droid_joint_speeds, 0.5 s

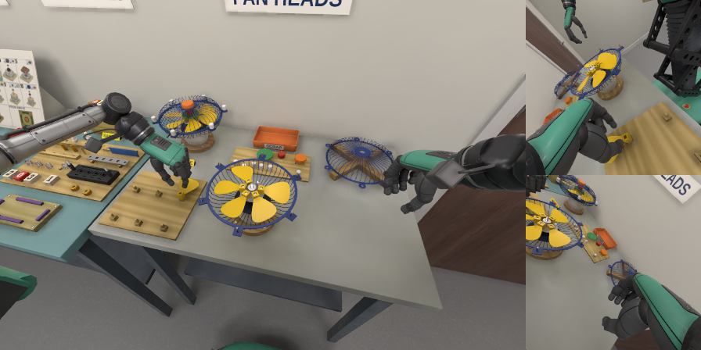R joints 68 72 -64 131 64 -65 36, 427 -174 172, 0 0 -100, 90 43 0, 30, tips 15 24 125, 21 69 126, 4 70 126, -12 70 122, -27 72 109. L joints 59 68 -62 82 116 -80 -82, 445 340 76, -6 -1 -100, -2 100 0, 12, tips 15 -28 124, 15 -66 126, 6 -43 74, -10 -40 65, -22 -40 59. Torso joints 305. Base. Head 13 42. Camera 110 19 512, 68 17 -72, 22 -97 -1

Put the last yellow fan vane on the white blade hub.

[0.00, 0.00, 0.00, 0.00, 0.00, 0.00, 0.00, 0.69, 0.000, 0.000, 0.000, 0.000, 0.000, 0.000, 0.000, 0.000, 0.000, 0.000, 0.000, 0.000, 0.000, 0.000, 0.000, -0.03, -0.02, -0.02, -0.04, 0.00, 0.01, -0.06, 0.88, 0.000, 0.000, 0.000, 0.000, 0.000, 0.000, 0.000, 0.000, 0.000, 0.000, 0.000, 0.000, 0.000, 0.000, 0.000, 0.001, 0.000, 0.000, 0.000, 0.00, 0.00]
